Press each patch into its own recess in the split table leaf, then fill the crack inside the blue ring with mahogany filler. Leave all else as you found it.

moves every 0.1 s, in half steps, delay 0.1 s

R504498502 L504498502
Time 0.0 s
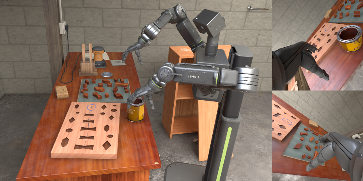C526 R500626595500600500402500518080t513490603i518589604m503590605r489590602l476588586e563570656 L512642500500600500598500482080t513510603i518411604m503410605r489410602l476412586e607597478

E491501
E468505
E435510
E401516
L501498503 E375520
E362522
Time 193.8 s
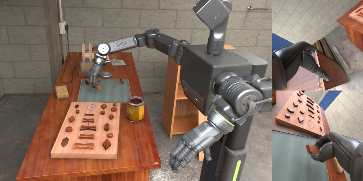C526 R449661587501600501451501413021t513521604i519555605m505555606r492533549l482533544e528600625 L540612381500600500596500527080t513510603i518411604m503410605r489410602l476412586e635567402

R485498361498536502500r499501499l500501499e451480468
R485498361498536502500e441470458
R485498361498536502500
R485500363498536500500
R485500363498538500500r500501499
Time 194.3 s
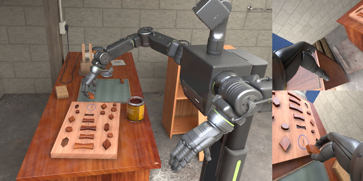C526 R445661558500600501430501429021t513521604i519555605m505555606r491534548l482535543e517596618 L540612381500600500596500527080t513510603i518411604m503410605r489410602l476412586e635568402

R485500363498538500500
R485500361498538502500
R483498361500536502500
R483500363500536502500e426494377
R483500363500538502500e433496367
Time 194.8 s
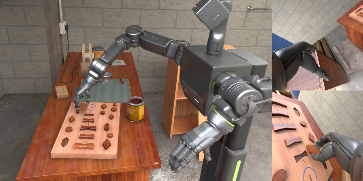C526 R442661528501600500413501451021t513521604i519555605m505555606r492535547l482535543e500592600 L540612380500600500596500527080t513510603i518411604m503410605r489410602l476412586e635568402

R483500363498538502500e443502360
R485502363500538502500e455510355
R485500363500536502500e466512348
R485502363500538500500e478520339
R484502367500536502500e491524338
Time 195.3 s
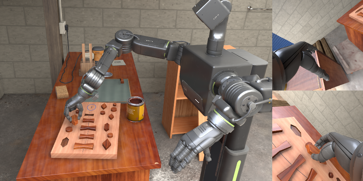C526 R438661498500600500403500477021t513521604i519555605m505555606r492535547l482535543e488592570 L540612380500600500596500527080t513510603i518411604m503410605r489410602l476412586e636567402

R489514385500530502500e503532355
R493526410500522502500e511534383
R496534442
R498534468
R499524488
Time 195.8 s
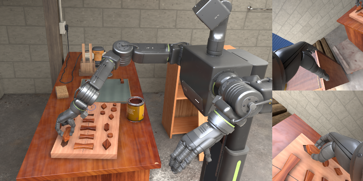C526 R435665473500600500400500497021t513521604i519555605m505555606r492535547l482535543e489599540 L540612380500600500596500527080t513510603i518411604m503410605r489410602l476412586e636567402

hold
hold
R502500502
hold
hold
hold
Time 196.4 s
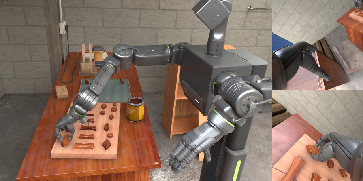C526 R434668472500600500400500497021t513521604i519555605m505555606r492535547l482535543e489600539 L540612380500600500596500527080t513510603i518411604m503410605r489410602l476412586e636567402

hold
R500498506
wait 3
R496500506500498500500
R491502509500496500500
hold
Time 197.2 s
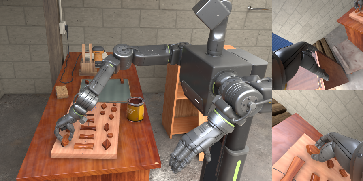C526 R434668473500600500400500497021t513521604i519555605m505555606r492535547l482535543e489600540 L540612380500600500596500527080t513510603i518411604m503410605r489410602l476412586e636567402

R496504506
R500504504
R502506502
R502506502
R502506502
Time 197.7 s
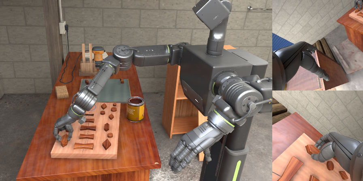C526 R433669473500600500400500495021t513521604i519555605m505555606r492535547l482535543e489601540 L540612380500600500596500527080t513510603i518411604m503410605r489410602l476412586e636567402

hold
hold
hold
hold
R502502502
